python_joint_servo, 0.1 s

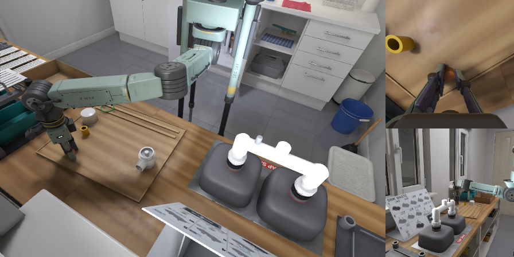R joints -2 100 100 70 78 84 -24, 756 -341 29, 0 0 -100, 68 73 0, 22. Torso joints 610. Base. Camera 1087 167 659, -68 -15 -72, -29 95 7
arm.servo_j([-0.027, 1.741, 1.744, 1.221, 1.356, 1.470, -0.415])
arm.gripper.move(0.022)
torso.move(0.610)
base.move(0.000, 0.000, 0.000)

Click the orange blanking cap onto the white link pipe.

arm.servo_j([-0.043, 1.771, 1.725, 1.231, 1.336, 1.495, -0.424])
arm.gripper.move(0.012)
